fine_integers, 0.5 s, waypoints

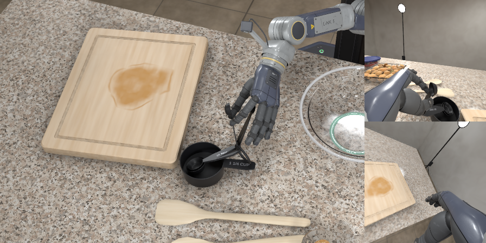R 592 2 346, 0 0 -100, 100 0 0, 96, tips 15 -12 123, 21 106 124, 4 106 125, -13 107 122, -28 104 102. L 601 529 148, 73 5 -68, -21 -93 -30, 50, tips 19 -35 125, 21 -62 126, 4 -139 114, -15 -134 108, -36 -120 89. Camera 905 1315 1264, -14 -59 -80, -93 36 -11
59199,240,34622,-22206,-22211,48,9600,1493,-1201,12307,2112,10564,12424,394,10632,12533,-1255,10667,12163,-2815,10435,10223,60056,52869,14758,-26684,4715,-11551,5027,1883,-3538,12480,2056,-6217,12619,397,-13914,11416,-1533,-13353,10819,-3576,-12005,8946

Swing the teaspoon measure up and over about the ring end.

59213,241,34614,-22207,-22212,25,9600,1492,-1200,12307,2113,10562,12425,393,10631,12533,-1256,10666,12164,-2815,10434,10224,59159,53229,14534,-26071,4809,-13419,3512,1915,-4047,12339,2030,-5638,12459,401,-13927,11408,-1534,-13323,10858,-3579,-12016,8948
